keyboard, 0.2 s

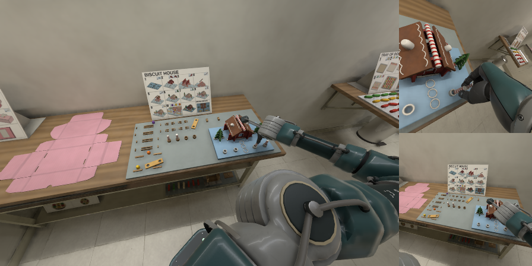R 303 533 419, 2 100 2, 57 -3 82, 0, tips 16 36 125, 17 58 126, 7 44 66, -10 42 58, -21 41 53. Base. Head -43 49. Camera 631, 0 75 66, 100 0 0

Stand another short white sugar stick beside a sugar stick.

> a1 f1 x1
